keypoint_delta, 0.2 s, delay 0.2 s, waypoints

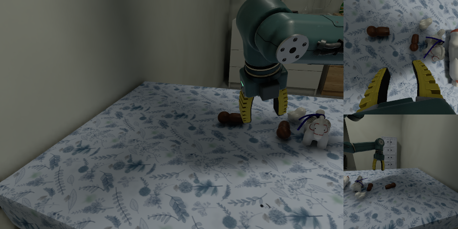R 199 264 461, 23 92 31, 97 -23 -4, 57. Base. Camera 378, -3 48 88, 100 7 0

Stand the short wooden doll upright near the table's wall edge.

R537534531549477546523488479 B501500500
